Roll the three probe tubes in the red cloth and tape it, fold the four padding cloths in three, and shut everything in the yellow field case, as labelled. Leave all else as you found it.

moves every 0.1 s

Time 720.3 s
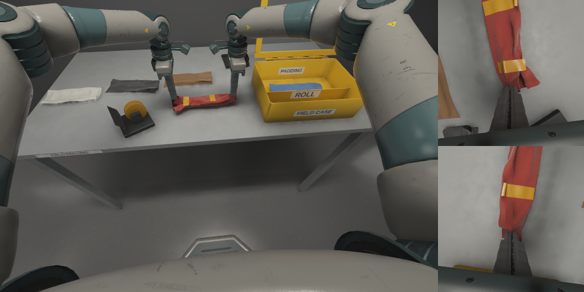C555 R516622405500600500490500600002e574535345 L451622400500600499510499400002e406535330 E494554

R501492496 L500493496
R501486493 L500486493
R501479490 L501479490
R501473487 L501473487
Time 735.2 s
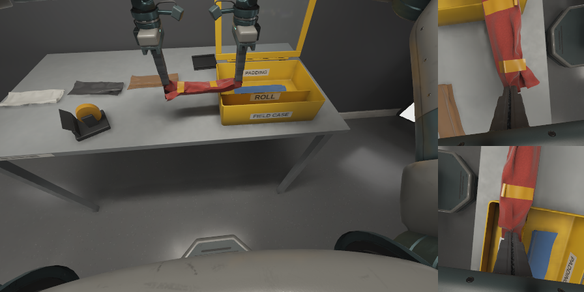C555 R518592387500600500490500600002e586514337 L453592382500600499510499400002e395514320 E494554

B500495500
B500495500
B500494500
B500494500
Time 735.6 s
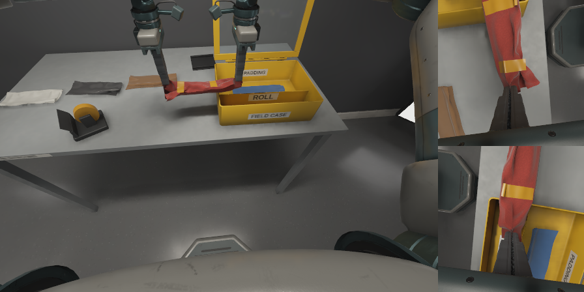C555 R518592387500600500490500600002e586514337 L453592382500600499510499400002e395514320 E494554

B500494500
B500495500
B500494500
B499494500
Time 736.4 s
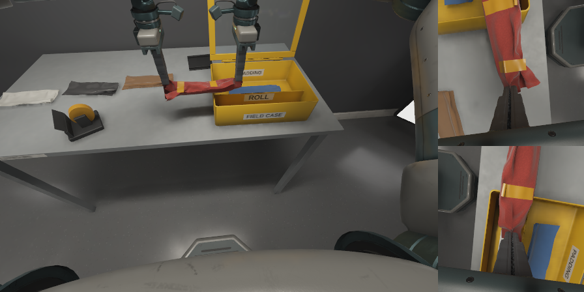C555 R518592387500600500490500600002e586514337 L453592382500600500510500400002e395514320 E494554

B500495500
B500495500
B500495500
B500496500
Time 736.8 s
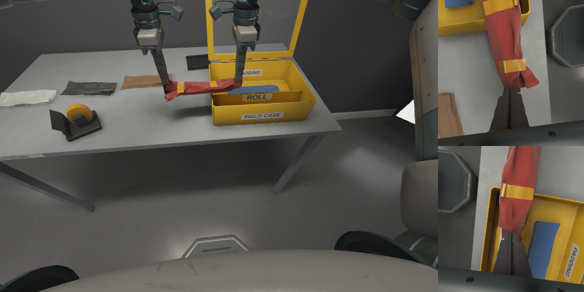C555 R518592387500600500490500600002e586514337 L453592382500600499510499400002e395514320 E494554

B500496500
B500497500
B500497500
B500497500
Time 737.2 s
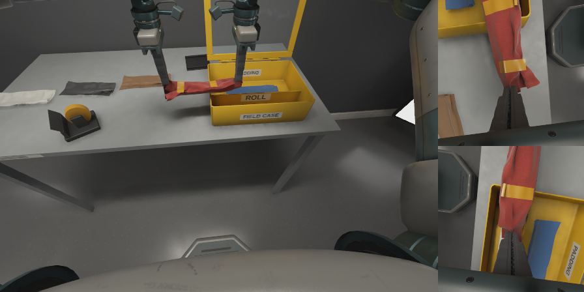C555 R518592387500600500490500600002e586514337 L453592382500600499510499400002e395514320 E494554

hold
B500498500
hold
hold
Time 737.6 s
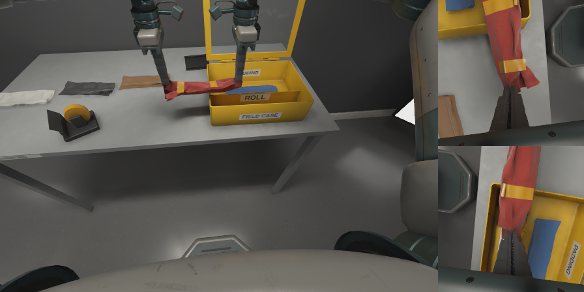C555 R518592387500600500490500600002e586514337 L453592382500600499510499400002e395514320 E494554

hold
hold
B500499500
hold
B500498500
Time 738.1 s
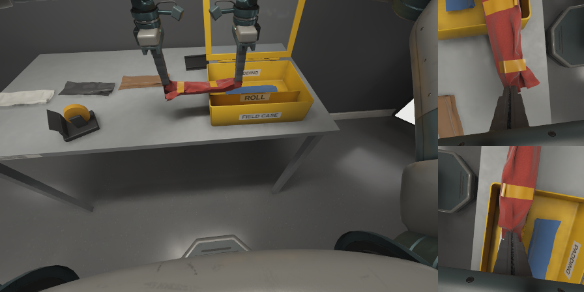C555 R518592387500600500490500600002e586514337 L453592382500600499510499400002e395514320 E494554

B500498500
B500497500
B500497500
B500497500
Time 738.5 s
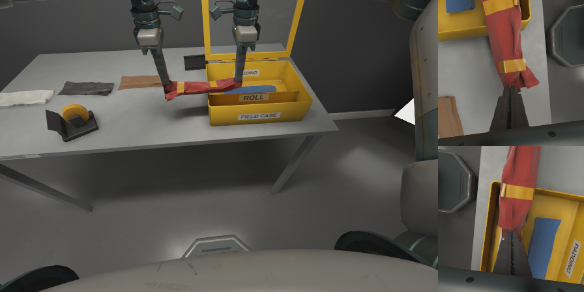C555 R518592387500600500490500600002e586514337 L453592382500600499510499400002e395514320 E494554

B500496500
B500496500
B500496500
B500496500
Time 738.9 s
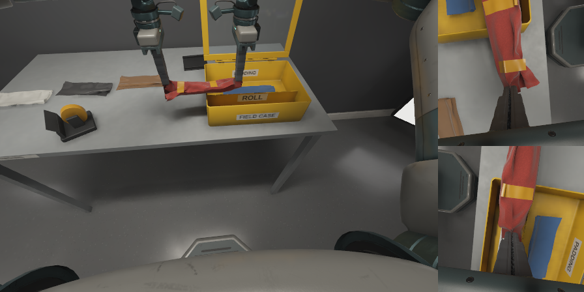C555 R518592387500600500490500600002e586514337 L453592382500600499510499400002e395514320 E494554

B500495500
B500494500
B500494500
B500494500
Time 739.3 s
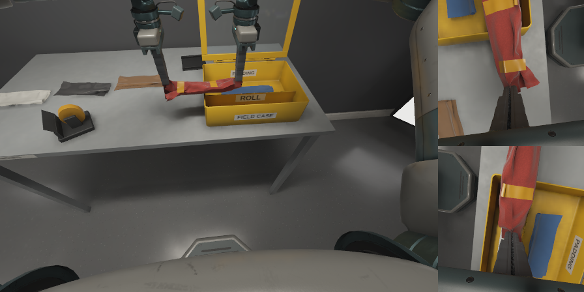C555 R518592387500600500490500600002e586514337 L453592382500600499510499400002e395514320 E494554

B500495500
B500495500
B500495500
B500494500
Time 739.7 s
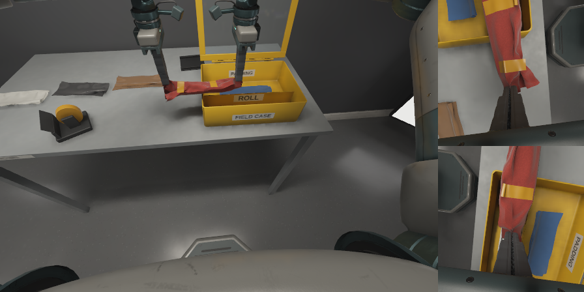C555 R518592387500600500490500600002e586514337 L453592382500600499510499400002e395514320 E494554

B500494500
B500494500
B500494500
B500495500
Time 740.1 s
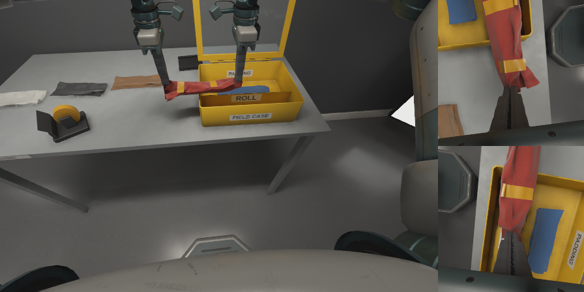C555 R518592387500600500490500600002e586514337 L453592382500600499510499400002e395514320 E494554

B500495500
B500495500
B500495500
B500496500
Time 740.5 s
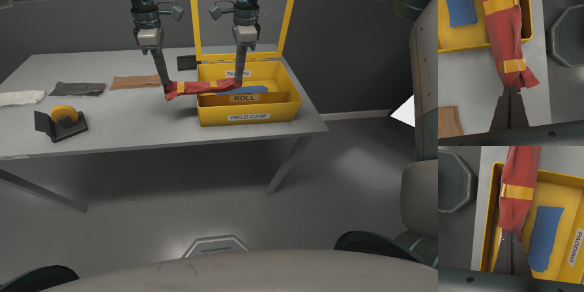C555 R518592387500600500490500600002e586514337 L453592382500600499510499400002e395514320 E494554

B500496500
B500497500
B500497500
B500497500
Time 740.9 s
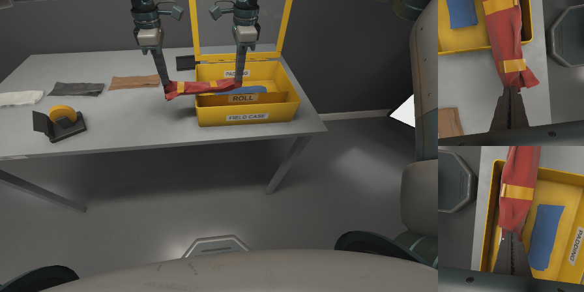C555 R518592387500600500490500600002e586514337 L453592382500600499510499400002e395514320 E494554

hold
B500498500
hold
hold
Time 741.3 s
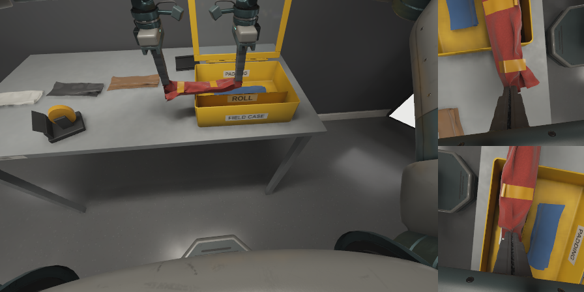C555 R518592387500600500490500600002e586514337 L453592382500600499510499400002e395514320 E494554

hold
hold
B500499500
hold
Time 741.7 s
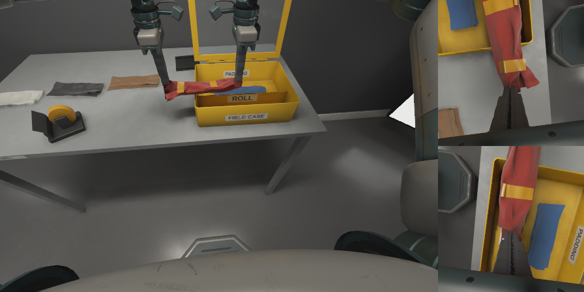C555 R518592387500600500490500600002e586514337 L453592382500600499510499400002e395514320 E494554

B500498500
hold
B500497500
B500497500
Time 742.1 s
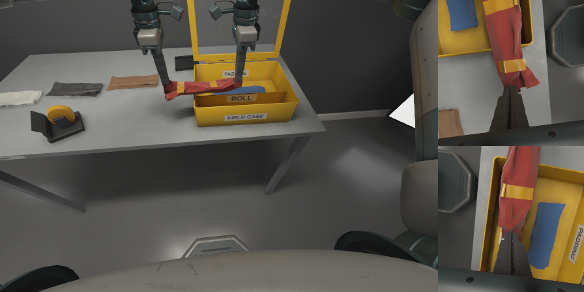C555 R518592387500600500490500600002e586514337 L453592382500600499510499400002e395514320 E494554

B500497500
B500497500
B500496500
B499495500
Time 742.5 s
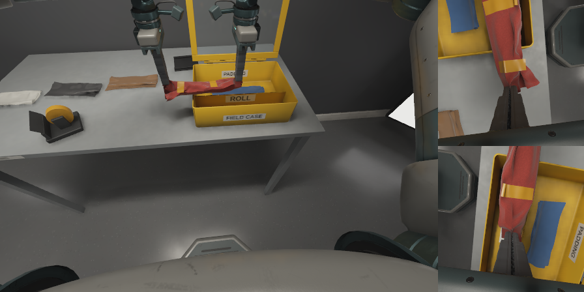C555 R518592387500600500490500600002e586514337 L453592382500600499510499400002e395514320 E494554

B499495500
B500495500
B500495500
B500495500
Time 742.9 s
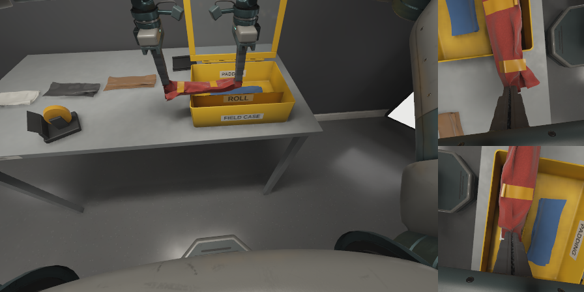C555 R518592387500600500490500600002e586514337 L453592382500600499510499400002e395513320 E494554

B500495500
B500494500
B500494500
B500494500
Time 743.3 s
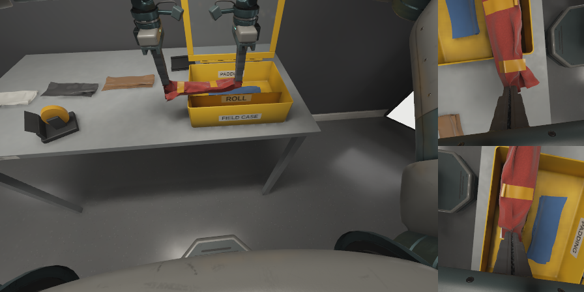C555 R518592387500600500490500600002e586514337 L453592382500600499510499400002e395514320 E494554

B500495500
B500494500
B500494500
B500494500
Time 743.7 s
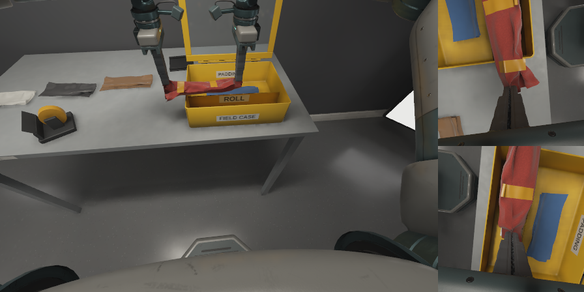C555 R518592387500600500490500600002e586514337 L453592382500600499510499400002e396514320 E494554

B500495500
B500495500
B500495500
B500495500
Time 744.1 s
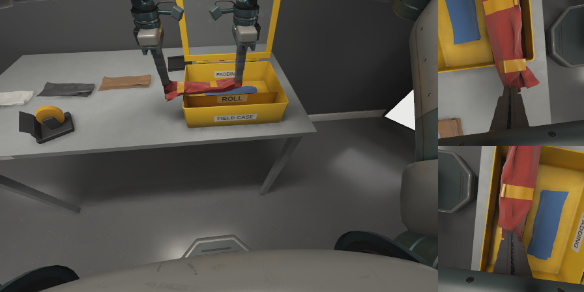C555 R518592387500600500490500600002e586514337 L453592382500600499510499400002e395514320 E494554

B500496500
B500496500
B500496500
B500496500
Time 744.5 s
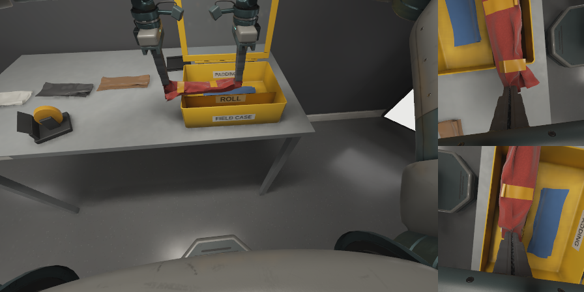C555 R518592387500600500490500600002e586514337 L453592382500600499510499400002e395514320 E494554

hold
B500498500
B500498500
hold
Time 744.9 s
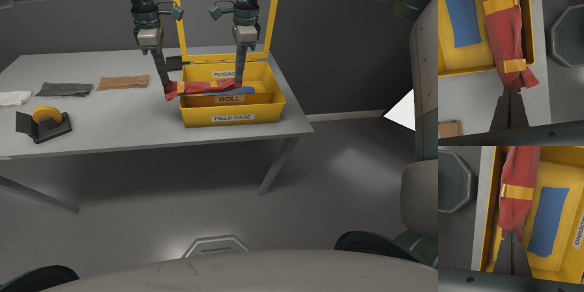C555 R518592387500600500490500600002e586514337 L453592382500600499510499400002e395514320 E494554

B500499500
hold
hold
B500499500
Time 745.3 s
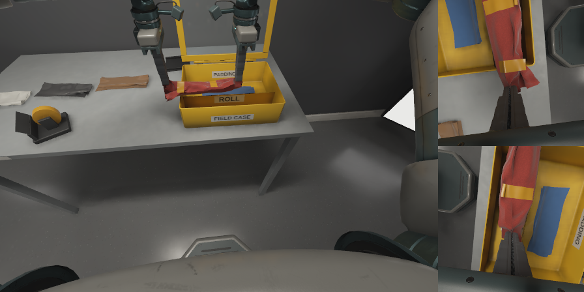C555 R518592387500600500490500600002e586514337 L453592382500600499510499400002e395514320 E494554

hold
hold
B500499500
B500498500
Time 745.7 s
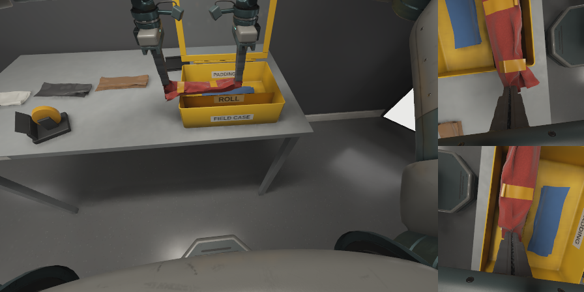C555 R518592387500600500490500600002e586514337 L453592382500600499510499400002e395514320 E494554

B500497500
B500497500
B500496500
B500496500
